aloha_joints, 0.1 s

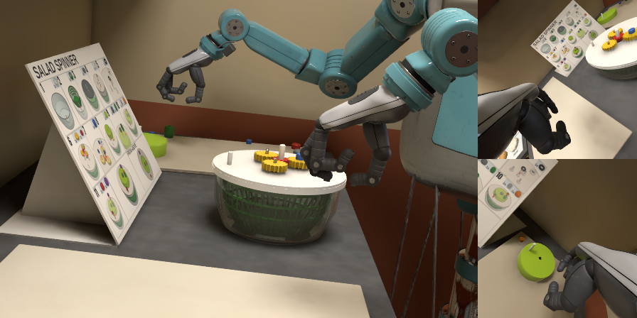R joints -21 43 55 99 40 -76 12, 269 -683 126, 1 0 -100, 71 -70 0, 13, tips 17 27 107, 17 67 108, 7 43 74. L joints 61 13 -43 74 57 -76 -16, 572 47 175, 0 0 -100, -57 82 0, 10, tips 18 -29 107, 18 -65 108, 7 -44 74. Torso joints 426. Base. Camera 1218 541 402, -67 -70 -25, -74 66 11
[1.064, 0.232, -0.758, 1.288, 0.987, -1.323, -0.281, 0.10, 0.018, -0.029, 0.107, 0.018, -0.065, 0.108, 0.007, -0.044, 0.074, -0.368, 0.746, 0.965, 1.731, 0.706, -1.326, 0.211, 0.14, 0.017, 0.027, 0.107, 0.017, 0.067, 0.108, 0.007, 0.043, 0.074, 0.426, 0.000, 0.000, 0.000]

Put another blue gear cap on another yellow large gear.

[1.065, 0.231, -0.759, 1.286, 0.987, -1.323, -0.282, 0.10, 0.018, -0.030, 0.107, 0.018, -0.065, 0.108, 0.007, -0.044, 0.074, -0.309, 0.794, 0.956, 1.544, 0.633, -1.271, 0.256, 0.14, 0.017, 0.027, 0.107, 0.017, 0.066, 0.108, 0.007, 0.043, 0.074, 0.426, 0.000, 0.000, 0.001]
